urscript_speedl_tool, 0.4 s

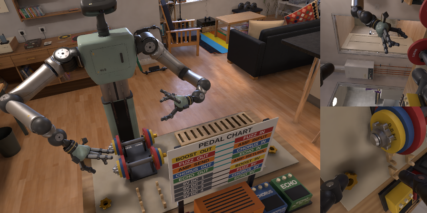R -358 813 669, 59 80 -7, 80 -59 10, 64, tips 0 -42 145, 23 98 133, 0 40 147, -23 102 130. L -39 690 920, -86 -4 -50, -3 100 -3, 100, tips 0 60 145, 23 -102 129, 0 -58 146, -23 -102 129. Base. Camera 980, -5 59 81, 100 8 0

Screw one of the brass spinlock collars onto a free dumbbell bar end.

speedl(in_tool([-0.088, -0.042, 0.097, 0.71, -0.09, -0.04]), a=5) # right
rq_move(126) # right
set_thumb([0.000, 0.000, 0.000]) # right
set_index([0.000, 0.000, 0.000]) # right
set_middle([0.000, 0.000, 0.000]) # right
set_ring([0.000, 0.000, 0.000]) # right
speedl(in_tool([0.000, 0.000, 0.000, 0.00, 0.00, 0.00]), a=5) # left
rq_move(52) # left
set_thumb([0.000, 0.000, 0.000]) # left
set_index([0.000, 0.000, 0.000]) # left
set_middle([0.000, 0.000, 0.000]) # left
set_ring([0.000, 0.000, 0.000]) # left
set_base([0.000, 0.000, 0.000])
